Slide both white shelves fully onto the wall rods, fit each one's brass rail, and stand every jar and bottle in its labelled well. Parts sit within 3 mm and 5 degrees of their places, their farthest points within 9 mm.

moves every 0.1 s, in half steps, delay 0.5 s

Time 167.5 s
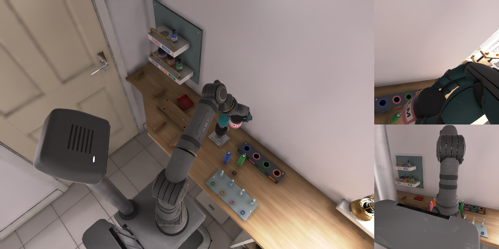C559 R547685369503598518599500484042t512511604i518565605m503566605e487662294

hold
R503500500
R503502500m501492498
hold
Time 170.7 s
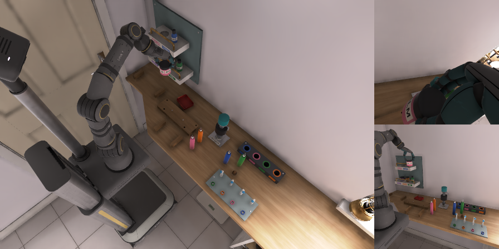C559 R473684440503599517598500483042t512511604i518565605m503565605e418662363

B521554499
B524561499
B526564499
B527566500
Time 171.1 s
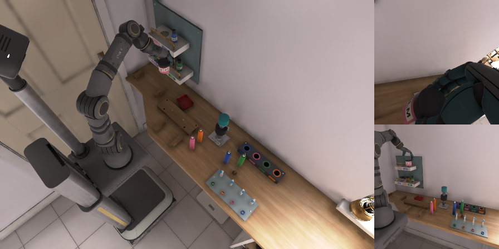C559 R471684444503598517598500483042t512511604i518565605m503565605e416662368

B526565500
B525561500
B522555499
B519546499
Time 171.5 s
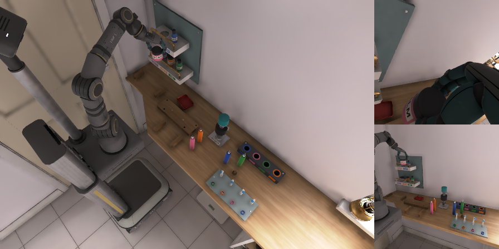C559 R462684466503598517598500482042t512511604i518565605m503565605e407662387

B514536500
B510525500
B505513500
hold
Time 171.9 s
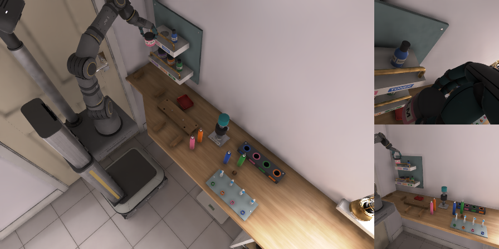C559 R451684492503599517598500482042t512511604i518565605m503565605e397662413

hold
hold
hold
hold
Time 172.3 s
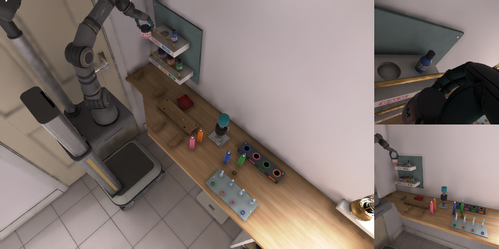C559 R445684505503599517598500482042t512511604i518565605m503565605e390662428

hold
hold
R520498517t502517497i499490498m500491497
R539498536
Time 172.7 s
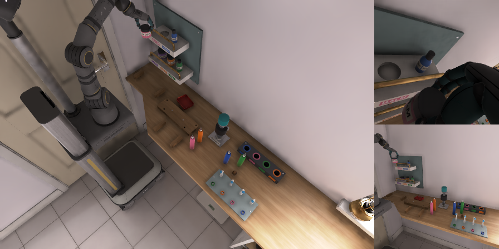C559 R445684504503598517598500482042t512511604i518565605m503565605e390662429

R560498558497500500500
R570498568
R575496572497502500500
R574498570497502500500
R565512562
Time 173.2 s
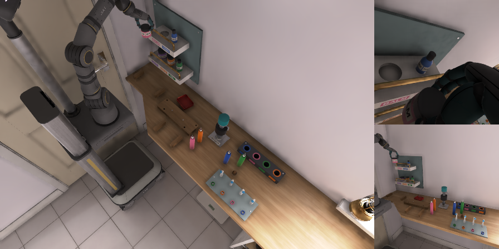C559 R447684506503598517598500482042t513511604i518564605m503565605e390662430

R553528548
R534546530t499518497i499491499
R519556516
R508554507
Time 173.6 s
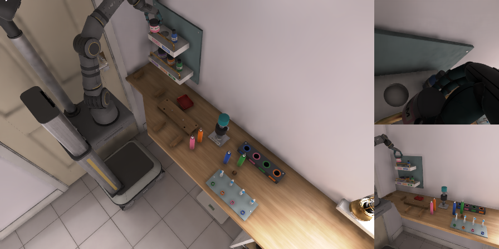C559 R458683517503599515598500482041t514510604i518564605m503564605e392665447

R504542502
R502532499
R502526499
R502522499
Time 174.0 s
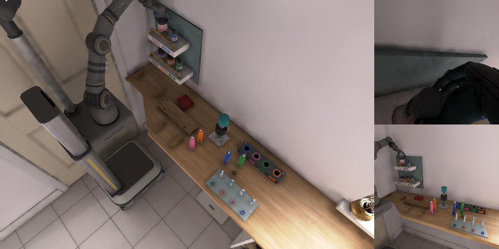C559 R466689525503599514598500481042t513511604i518564605m503565605e399673460

R502520499
hold
R500512497
hold
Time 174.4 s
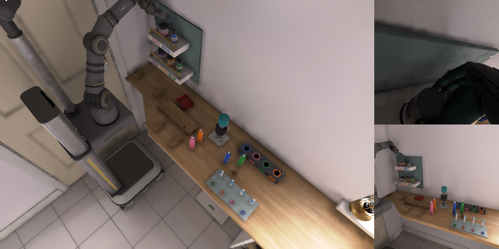C559 R467696525503599514598500481042t513511604i517564605m503565605e397672458

hold
hold
hold
R502498499
